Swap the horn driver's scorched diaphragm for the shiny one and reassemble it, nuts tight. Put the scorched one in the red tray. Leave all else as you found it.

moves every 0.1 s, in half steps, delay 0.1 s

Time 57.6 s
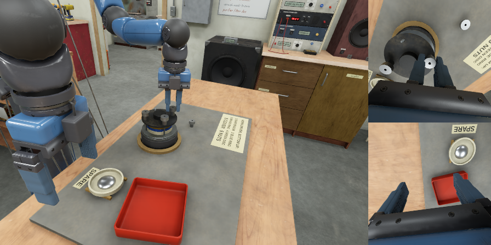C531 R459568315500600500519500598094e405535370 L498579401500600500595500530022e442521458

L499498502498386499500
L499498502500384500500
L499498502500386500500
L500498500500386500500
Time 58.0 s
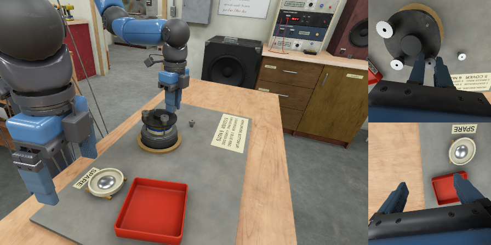C531 R459568315500600500519500598094e405535370 L498579401500600500537500593022e442521458

L500498500500384500500
L500498500498384499500
L500498500498386499500
L500498500497386501500
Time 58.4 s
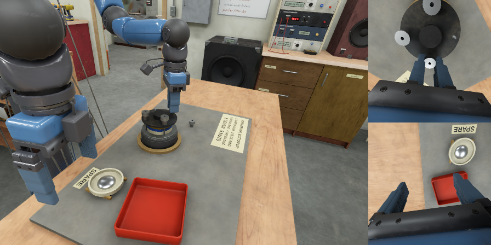C531 R459568316500600500518500598094e405535370 L498579401500600500452500588022e442521458

L500498500497394501510
L500498500498434499508
hold
hold
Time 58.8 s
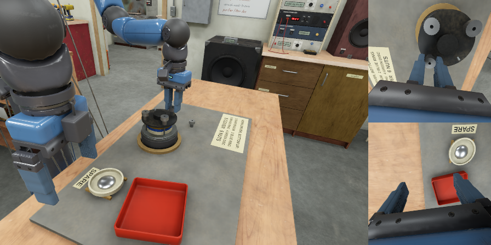C531 R459568316500600500518500598094e405535370 L498578401500600500410500543031e442521458

L497502501500500500500
hold
L500500500
hold
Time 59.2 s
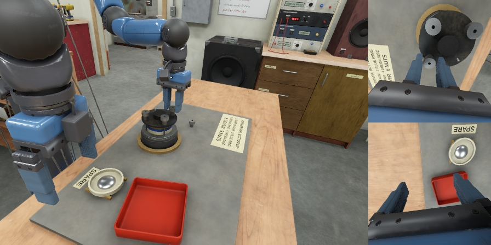C531 R459568315500600500518500598094e405535370 L498579401501600500410501543030e442521458

hold
L500498500500548500500
L499498502500598500500
L499500502500614500500
L500500500500614500500
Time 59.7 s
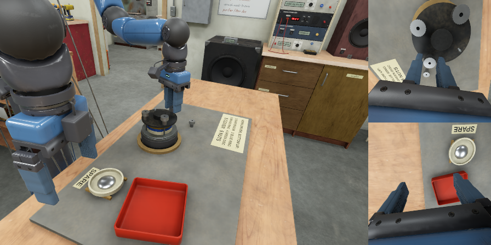C531 R459568316500600500518500598094e405535370 L498579401500600500449501586030e442521459

L500500500500614500500
L500500500500616500500
L500500500500616500500
L500498500500614500500
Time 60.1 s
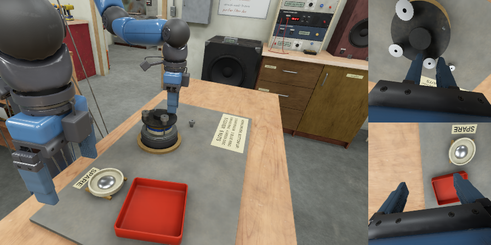C531 R459568316500600500518500598094e405535370 L498579401500600499534501594030e442521459

L499498502501614498500
L500500500501614498500
L498500499500614500500
L498498499500616500500
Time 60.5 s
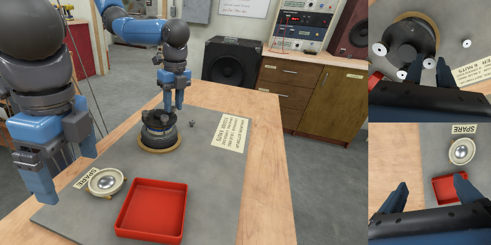C531 R459568316500600500519500598094e405535370 L498579401500600500594500534030e442521458

L499500502500616500500
L500500500500614500500
L500500500500614500500
L500498500501614498500
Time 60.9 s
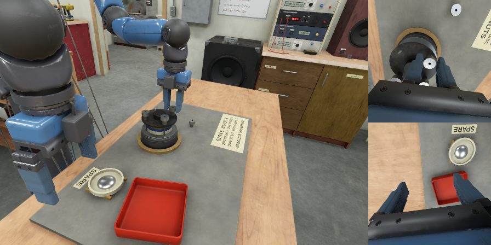C531 R459568316500600500519500598094e405535370 L498579401500600500586500448030e442521458

L500498500501614498500
L500500500500616500500
L499500502500616500500
L499498502498614499500
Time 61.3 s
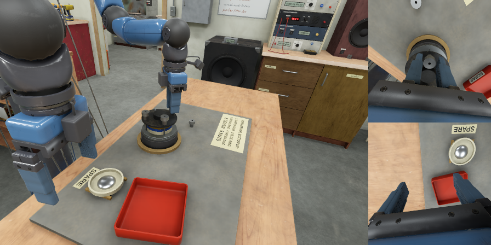C531 R459568315500600500519500598094e405535370 L498579401500600500514500401030e442521458

L500498500500614500500
L500500500500606500469
L500500500500566500500
L500500500500522500500
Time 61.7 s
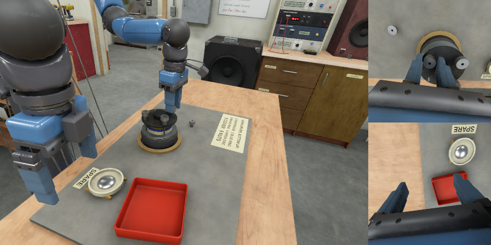C531 R459568316500600500519500598094e405535370 L498579401500600500445500416030e442521458

L500500500500504500500
hold
hold
L500498500500492500500
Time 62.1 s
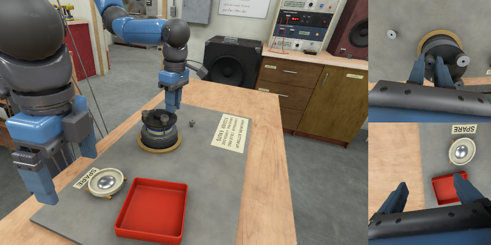C531 R459568315500600500519500598094e405535370 L498579401500600500444500417023e442521458

L500498500500450500500
L500498500500406500500
L500498500500390500500
L500498500500386500500
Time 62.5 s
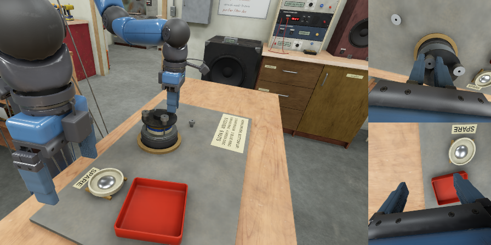C531 R459568316500600500518500598094e405535370 L498579401500600500499500400023e442521458

L500498500500384500500
L500498500500384500500
L500498500500386500500
L500498500500386500500
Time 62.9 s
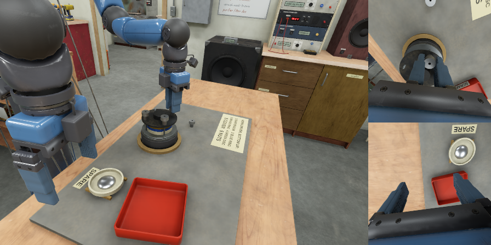C531 R459568316500600500518500598094e405535370 L498579401500600500584500445023e442521458

L500498500500386500500
L500498500500386500500
L500498500500386500500
L500498500500384500500
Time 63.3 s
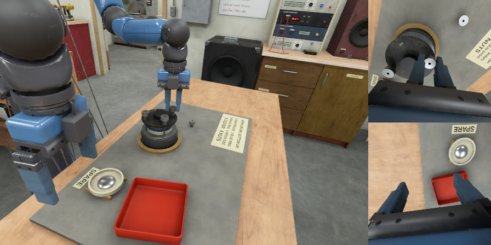C531 R459568316500600500519500598094e405535370 L498579401500600500598500519023e442521458

L500498500500384500500
L500498500500386500500
L500498500500386500500
L500498500500386500500
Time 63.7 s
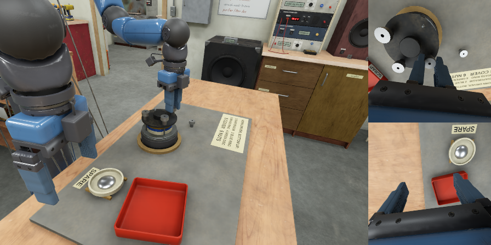C531 R459568316500600500519500598094e405535370 L498579401500600500547500588023e442521458

L500498500500386500500
L500498500498384499500
L500498500498384499500
L500498500500386500500
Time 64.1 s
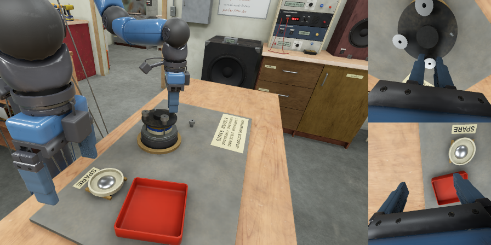C531 R459568315500600500519500598094e405535370 L498579401500600500461500592023e442521458

L500498500500386500500
L500498500498394499510
L500498500498434499507
L500498500500478500500
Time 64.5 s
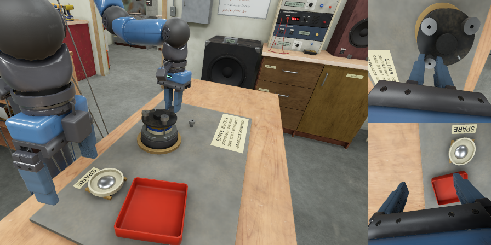C531 R459568315500600500519500598094e405535370 L498579401500600500410500544023e442521458

hold
hold
L499500502500500500500
hold
hold
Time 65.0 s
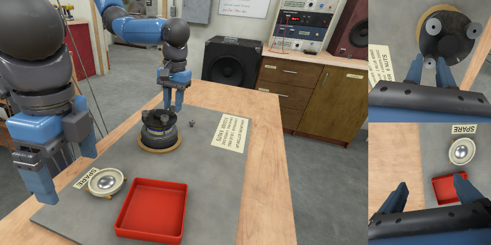C531 R459568316500600500518500598094e405535370 L498578401500600500410500543030e442521458

hold
L500500500500548500500
L500500500500598500500
L500500500500614500500
L500500500500614500500
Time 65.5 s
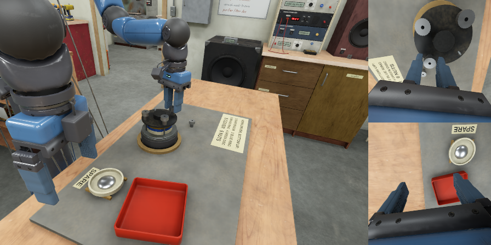C531 R459568316500600500519500598094e405535370 L498579401500600500439500580030e442521458

L500498500500614500500
L500498500500616500500
L499500502500616500500
L497500501500614500500
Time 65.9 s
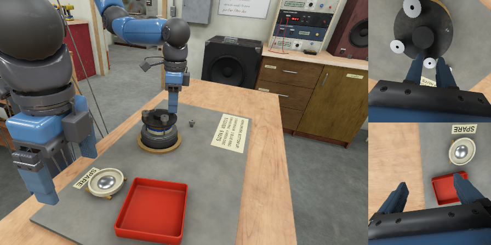C531 R459568316500600500519500598094e405535370 L498578401500600500524500597030e442521458

L500500500500614500500
L500500500500614500500
L500498500500614500500
L500498500500616500500
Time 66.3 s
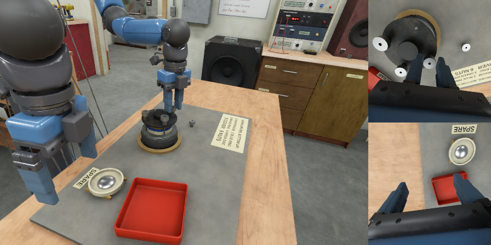C531 R459568316500600500519500598094e405535370 L498579401500600500590500544030e442521458

L500500500500616500500
L499500502500614500500
L500498500498614499500
L500500500498614499500
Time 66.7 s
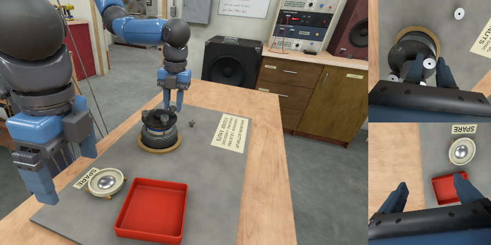C531 R459568316500600500518500598094e405535370 L498578401500600500591500458030e442521458

L499500502501614498500
L499500502501616498500
L498500499500616500500
L500500500500614500500
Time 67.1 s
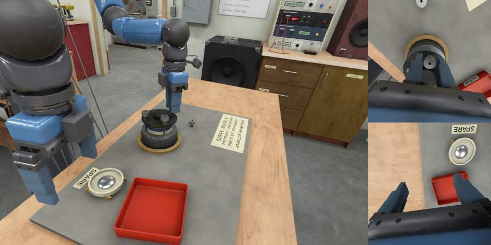C531 R459568316500600500519500598094e405535370 L498579401500600500525500403030e442521458

L500498500500614500500
L500498500500606500470
L500500500500566500500
hold
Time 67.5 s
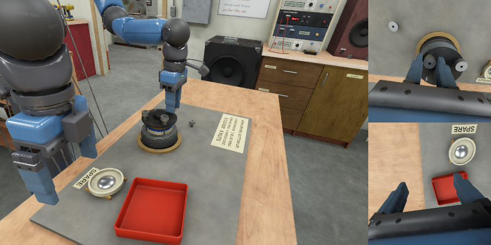C531 R459568316500600500519500598094e405535370 L498579401500600500448500415030e442521458

hold
L500498500500500500500
hold
L500498500500492500500
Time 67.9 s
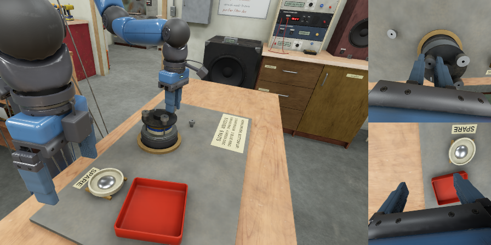C531 R459568315500600500519500598094e405535370 L498579401500600500444500417023e442521458

L500498500500452500500
L500498500500408500500
L500498500500388500500
L500498500500386500500
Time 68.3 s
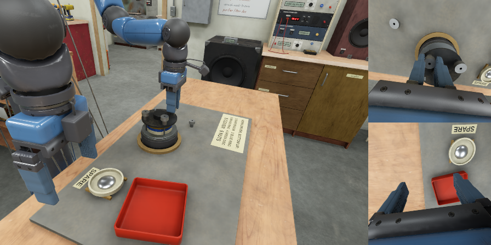C531 R459568316500600500518500598094e405535370 L498579401500600500489500401023e442521458

L500498500500386500500
L500498500500384500500
L500498500500384500500
L500498500500386500500
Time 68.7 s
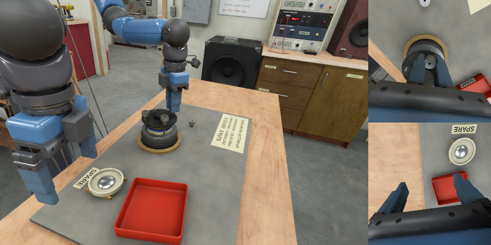C531 R459568316500600500518500598094e405535370 L498579401500600500570500428023e442521458

L500498500500386500500
L500498500500384500500
L500498500500384500500
L500498500500386500500
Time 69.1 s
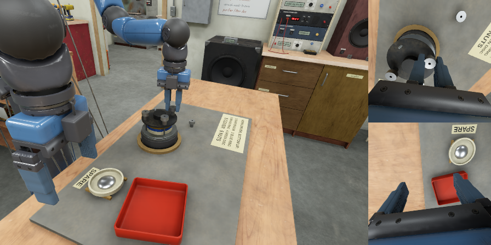C531 R459568316500600500518500598094e405535370 L498579401500600500600500509023e442521458

L500498500500386500500
L500498500500386500500
L500498500500386500500
L500498500500384500500
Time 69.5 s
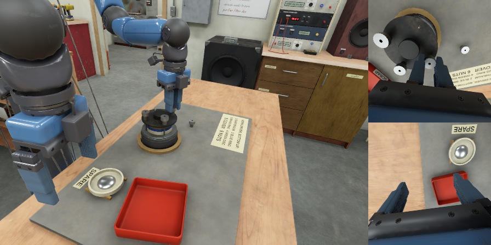C531 R459568316500600500519500598094e405535370 L498579401500600500557500582023e442521458

L500498500500384500500
L500498500500386500500
L500498500500386500500
L500498500500386500500
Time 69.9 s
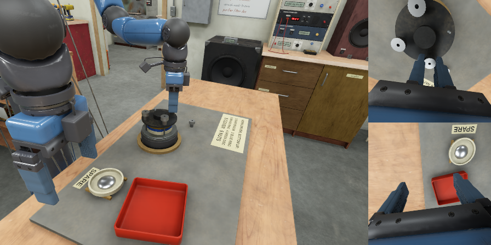C531 R459568316500600500519500598094e405535370 L498579401500600500472500596023e442521458

L500498500500384500500
L500498500498384499500
L500498500500386500500
L500498500500394500510
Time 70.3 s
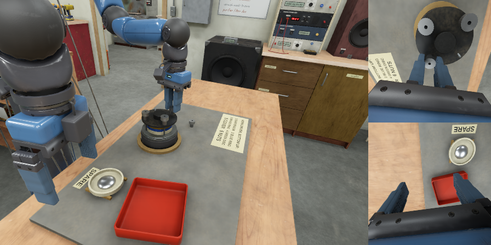C531 R459568315500600500519500598094e405535370 L498579401500600500408500539023e442521458

L500498500498434499507
L500498500500478500500
hold
hold
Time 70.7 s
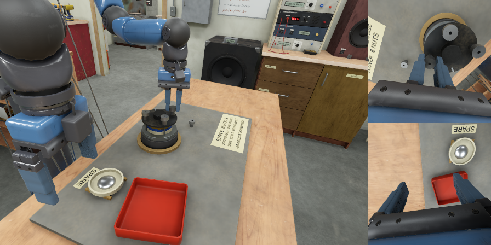C531 R459568316500600500519500598094e405535370 L498578401500600500400500500029e442521458

hold
hold
hold
L499500502500548500500
L499500502500598500500
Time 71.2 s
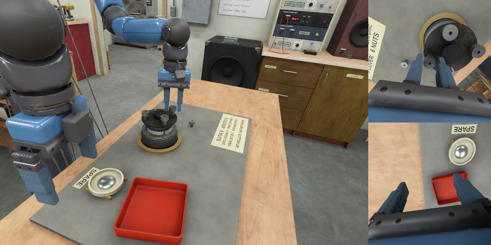C531 R459568316500600500518500598094e405535370 L498578401500600500401500515030e442521458

L500500500500614500500
L500500500500614500500
L500498500500614500500
L500498500500616500500
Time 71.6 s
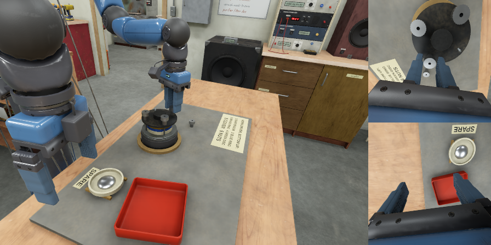C531 R459568316500600500518500598094e405535370 L498578401500600500448500586030e442521458

L500500500500616500500
L500500500500614500500
L497500501500614500500
L497500501500614500500
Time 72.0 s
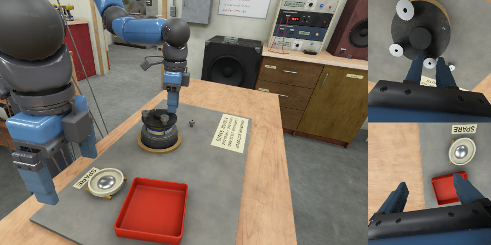C531 R459568316500600500518500598094e405535370 L498578401500600500534500594030e442521458

L500500500500614500500
L500498500500614500500
L500498500500616500500
L500500500500616500500
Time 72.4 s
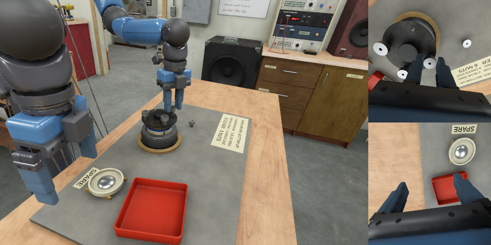C531 R459568316500600500518500598094e405535370 L498578401500600500594500533030e442521458

L500500500500614500500
L499500502500614500500
L499498502500614500500
L500498500500614500500
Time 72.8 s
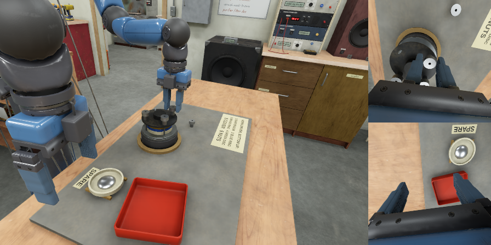C531 R459568316500600500518500598094e405535370 L498578401500600500586500448030e442521458

L500500500498616499500
L500500500498616499500
L500500500501614498500
L500498500501614498500
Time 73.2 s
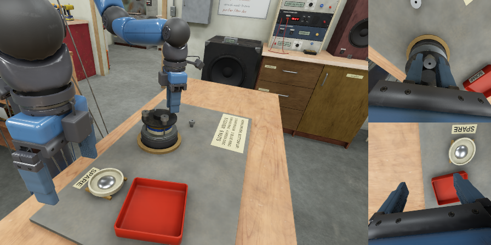C531 R459568316500600500519500598094e405535370 L498578401500600500514500401030e442521458

L500500500500614500500
L499500502500606500470
L500500500500566500500
L500500500500522500500
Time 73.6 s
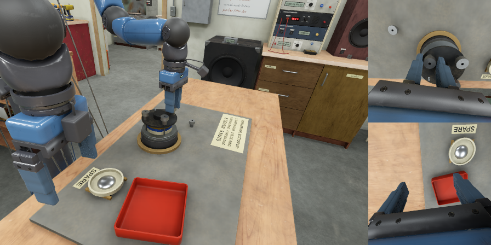C531 R459568316500600500519500598094e405535370 L498579401500600500444500417030e442521458

hold
hold
hold
L499498502500492500500
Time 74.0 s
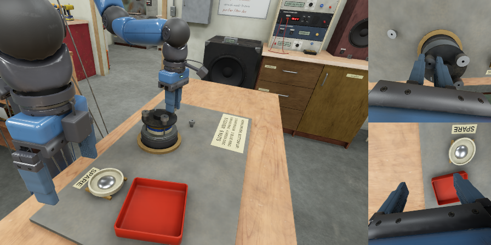C531 R459568315500600500518500598094e405535370 L498579401500600500444500417022e442521458

L499498502500452500500
L499498502500408500500
L500498500500388500500
L498498499500386500500
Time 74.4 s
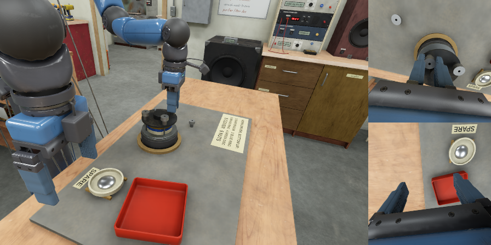C531 R459568315500600500519500598094e405535370 L498579401500600500500500400022e442521458

L498498499500386500500
L500498500500386500500
L500498500500384500500
L500498500500384500500
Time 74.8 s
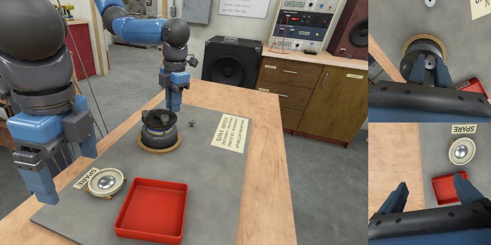C531 R459568316500600500518500598094e405535370 L498579401500600500577500436022e442521458

L500498500500386500500
L500498500500386500500
L500498500500384500500
L500498500498384499500
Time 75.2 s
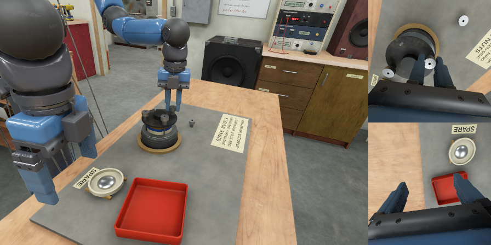C531 R459568316500600500519500598094e405535370 L498578401500600500598500519022e442521458

L500498500498386499500
L500498500500386500500
L500498500500386500500
L500498500500386500500
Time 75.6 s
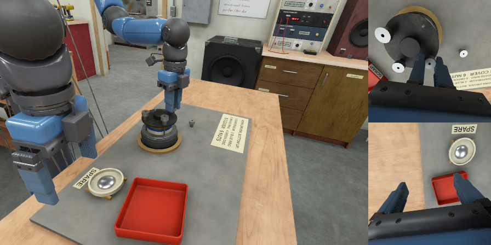C531 R459568316500600500519500598094e405535370 L498578401500600500547500588022e442521458

L500498500500384500500
L500498500500384500500
L500498500500386500500
L500498500500386500500
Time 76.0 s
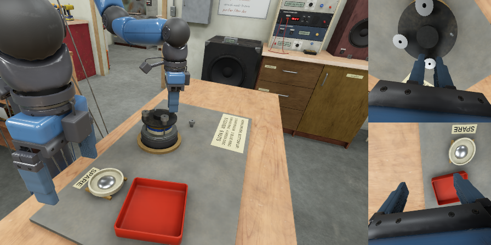C531 R459568315500600500519500598094e405535370 L498578401500600500462500592022e442521458

L500498500500386500500
L500498500500386500500
L500498500500384500500
L500498500500392500510
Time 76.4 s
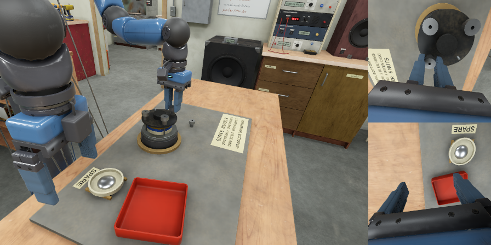C531 R459568316500600500518500598094e405535370 L498578401500600500402500519022e442521458

L499498502500434500508
L499498502500478500500
hold
hold
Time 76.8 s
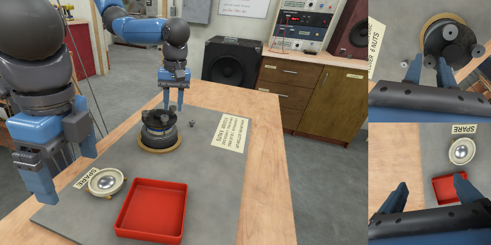C531 R459568316500600500518500598094e405535370 L498578401500600500400500499030e442521458

hold
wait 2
L500500500500550500500
L500500500500598500500
L500500500500612500500
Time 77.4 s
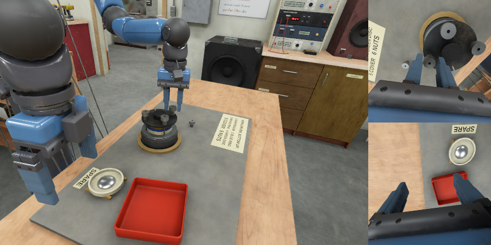C531 R459568316500600500519500598094e405535370 L498578401500600500403500526030e442521458

L500500500500614500500
L500498500498616499500
L500498500498616499500
L499500502500614500500
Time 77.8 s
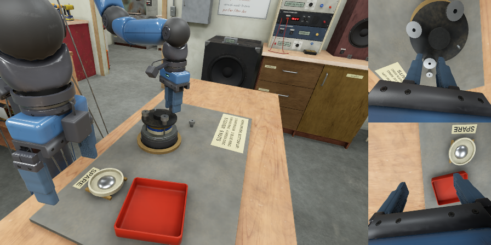C531 R459568315500600500518500598094e405535370 L498578401500600499459501591030e442521459

L500500500500614500500
L500500500500614500500
L500498500501614498500
L500498500501616498500
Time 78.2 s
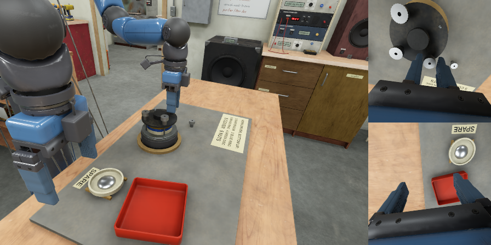C531 R459568316500600500518500598094e405535370 L498578401500600500544501590030e442521458

L498500499500616500500
L498500499500614500500
L499500502500614500500
L499500502500614500500
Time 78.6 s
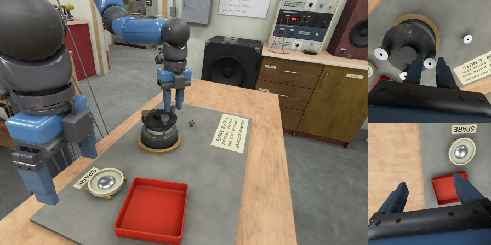C531 R459568316500600500518500598094e405535370 L498578401500600500597500523030e442521458

L500500500500614500500
L500498500501614498500
L500498500501616498500
L500500500500616500500
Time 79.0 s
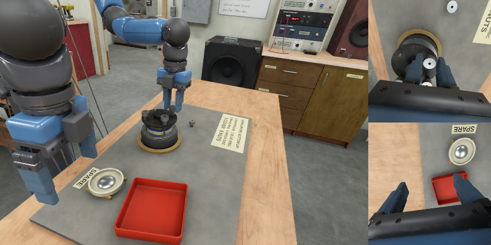C531 R459568316500600500518500598094e405535370 L498578401500600500579500439030e442521458

L500500500500614500500
L500498500500614500500
L500498500500616500500
L500500500500616500500
